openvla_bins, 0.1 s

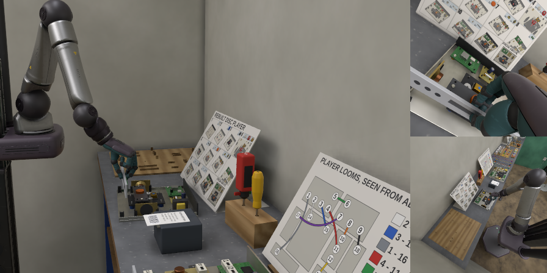R -268 128 1514, -1 97 23, 98 -4 20, 1, tips 14 37 124, 23 53 126, 6 54 125, -10 43 56, -22 42 51. Base. Camera 1368, 1 -98 -21

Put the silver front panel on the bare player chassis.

128 134 128 128 128 128 0 128 128 128 128 128 128 128 128 128 128 128 128 128 128 128 128 128 128
